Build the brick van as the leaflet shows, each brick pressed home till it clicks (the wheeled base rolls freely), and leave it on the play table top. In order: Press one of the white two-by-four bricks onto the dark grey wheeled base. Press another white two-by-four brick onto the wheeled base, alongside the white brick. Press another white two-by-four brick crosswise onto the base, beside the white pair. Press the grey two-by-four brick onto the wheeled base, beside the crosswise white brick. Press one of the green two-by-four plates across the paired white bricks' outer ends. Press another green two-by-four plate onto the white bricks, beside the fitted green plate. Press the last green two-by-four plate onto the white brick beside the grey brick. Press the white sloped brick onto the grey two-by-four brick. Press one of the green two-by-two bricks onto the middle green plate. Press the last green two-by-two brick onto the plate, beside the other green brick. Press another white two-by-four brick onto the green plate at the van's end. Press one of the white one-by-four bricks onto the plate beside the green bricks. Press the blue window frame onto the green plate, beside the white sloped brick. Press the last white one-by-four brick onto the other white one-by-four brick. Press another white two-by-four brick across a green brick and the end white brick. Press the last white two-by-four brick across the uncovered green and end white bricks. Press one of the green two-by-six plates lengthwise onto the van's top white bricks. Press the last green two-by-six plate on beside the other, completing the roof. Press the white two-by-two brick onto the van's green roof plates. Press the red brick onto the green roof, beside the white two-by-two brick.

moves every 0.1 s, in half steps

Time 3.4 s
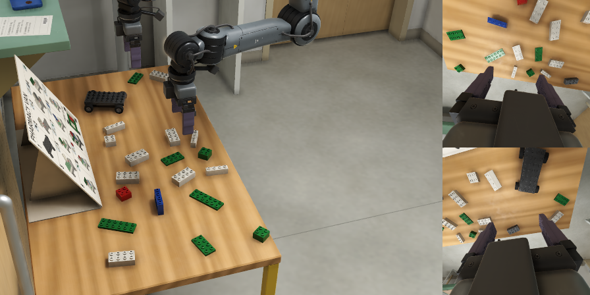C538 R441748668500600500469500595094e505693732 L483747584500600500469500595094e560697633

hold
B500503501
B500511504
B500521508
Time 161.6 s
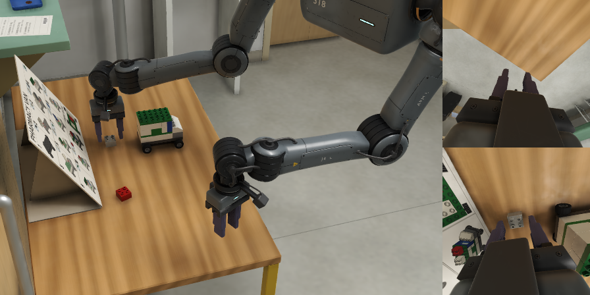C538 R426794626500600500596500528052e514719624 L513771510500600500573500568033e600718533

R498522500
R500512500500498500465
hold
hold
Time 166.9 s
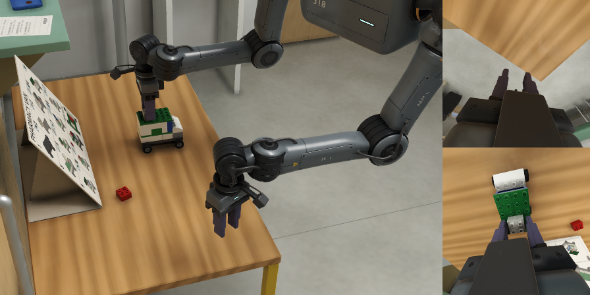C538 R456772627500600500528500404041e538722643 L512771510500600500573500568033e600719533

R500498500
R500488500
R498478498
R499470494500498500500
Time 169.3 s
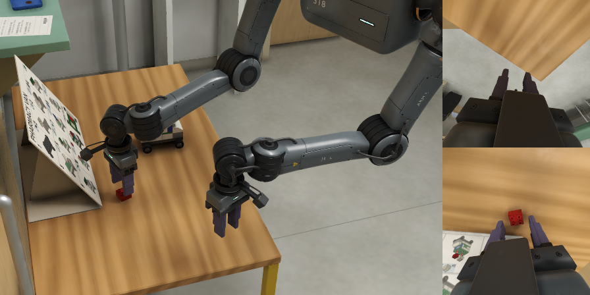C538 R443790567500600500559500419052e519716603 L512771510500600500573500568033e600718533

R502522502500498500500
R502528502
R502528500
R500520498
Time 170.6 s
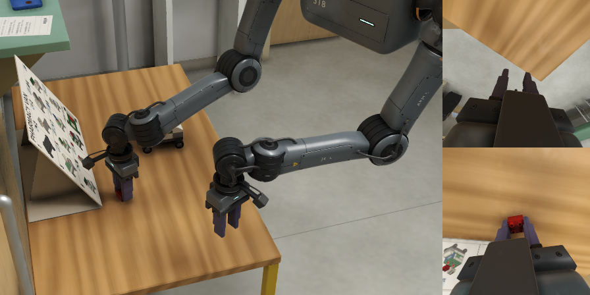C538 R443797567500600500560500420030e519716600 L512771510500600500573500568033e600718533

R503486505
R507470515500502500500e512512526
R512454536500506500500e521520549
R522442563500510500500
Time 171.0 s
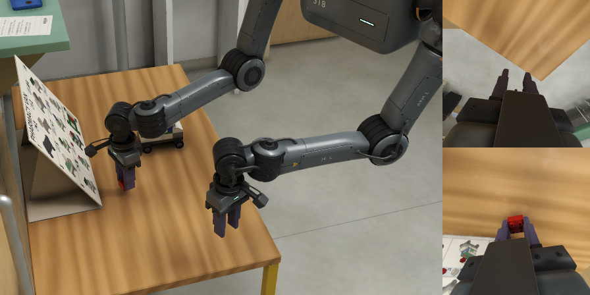C538 R446789573499600500557500418030e522718607 L512771510500600500573500568033e600718533

R531432585500512500500
R538426598500516498500
R541424603500516498500
R540426606500516498500
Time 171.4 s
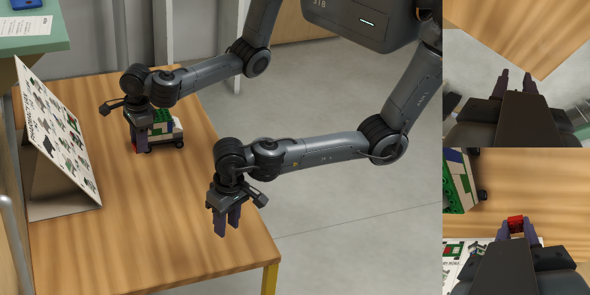C538 R454772594499600499548500412030e528722630 L512771510500600500573500568033e600718533

R540436606502516498500
R539446604502518498500e535488595
R539464602500516498500e547488572
R538480598500516498500e551488554
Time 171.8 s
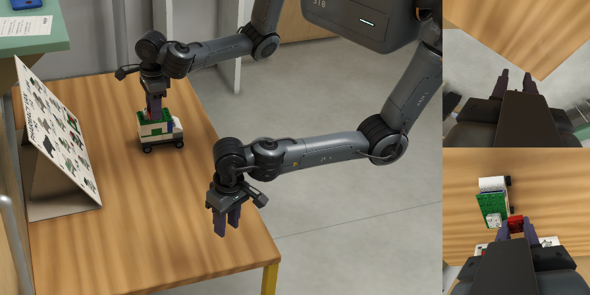C538 R463762617500600499537499407030e536720651 L512771510500600500573500568033e600718533

R531494583502514500500
R523504565502510500500
R515510542500506500500
R510512525500504500500
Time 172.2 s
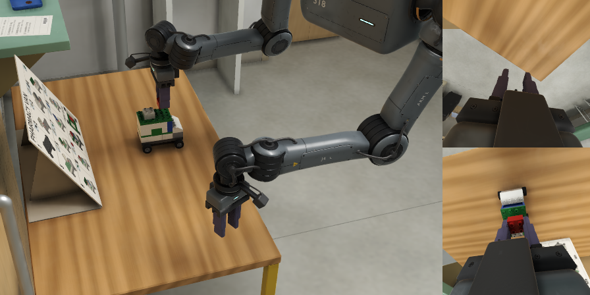C538 R467763629500600499530499405030e545719656 L513771510500600500573500568033e600718533

R505510513
R501506506
hold
R498502500
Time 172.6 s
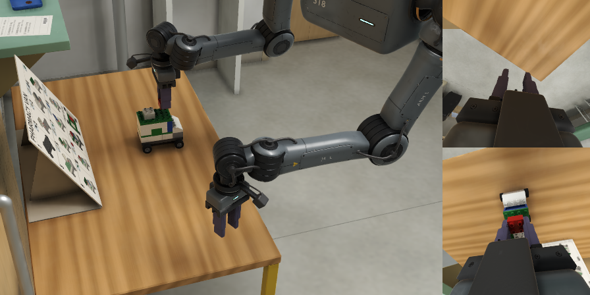C538 R468764631500600499529499404030e546719655 L512771510500600500573500568033e600718533

hold
hold
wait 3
R502502498500502500500
R502504498
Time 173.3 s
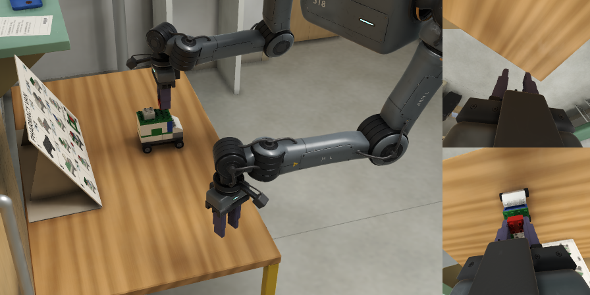C538 R468765630500600499529499404030e546719655 L512771510500600500573500568033e600718533

R502514500500502500500
R500522500
R502522500
R500518500
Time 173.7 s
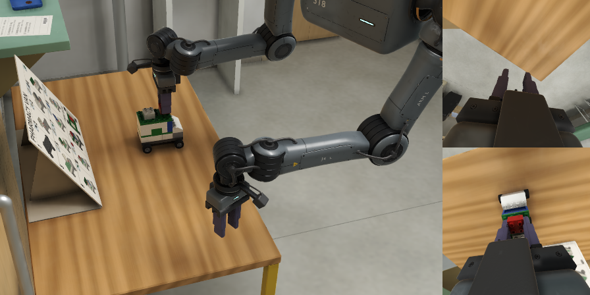C538 R468769630500600499528499404030e547720651 L512771510500600500573500568033e600718533

R500516500
R500512500
R502512500
R506516499
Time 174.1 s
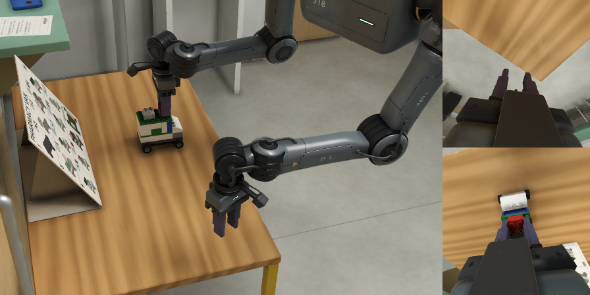C538 R468771630500600499528499404030e548721648 L512771510500600500573500568033e600718533

R510520500
R512524499
R512526499
hold
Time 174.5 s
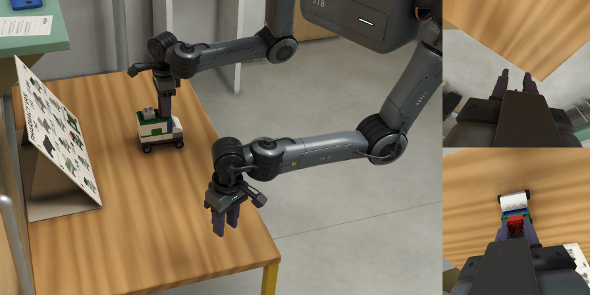C538 R468771630500600500528500404030e549721648 L512771510500600500573500568033e600718533

hold
hold
hold
R506514499
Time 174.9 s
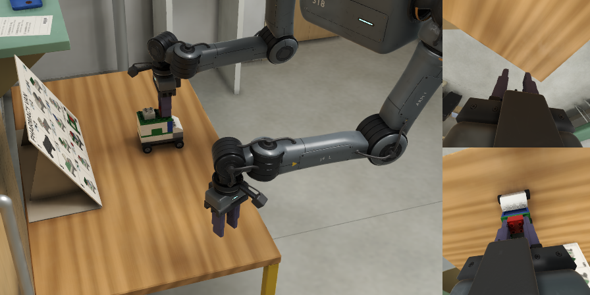C538 R468771631500600499528500404030e549721648 L512771510500600500573500568033e600718533

R502504500500500500511
R500502500
R498502498500500500500
hold
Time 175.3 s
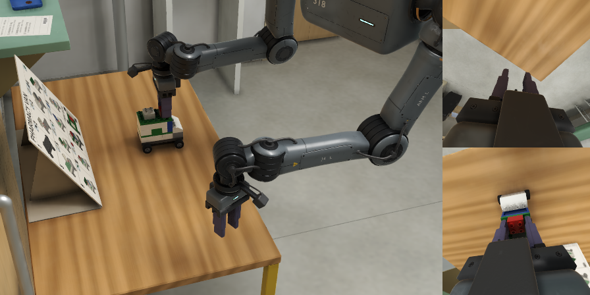C538 R468772630500600500528500404041e548721648 L512771510500600500573500568033e600719533

hold
hold
R500498502
R500490500
R498480500
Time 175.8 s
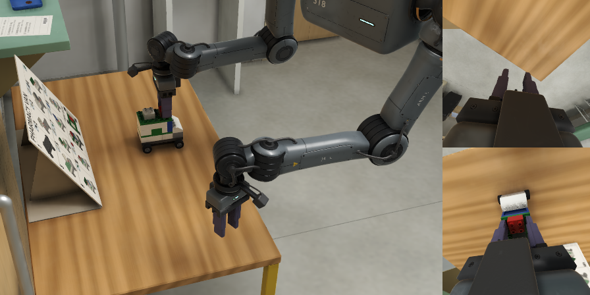C538 R468771630500600500528500404041e548721649 L512771510500600500573500568033e600718533

R497472505
R492468512500500500540
R481470527500500500540
R469476546500500500540
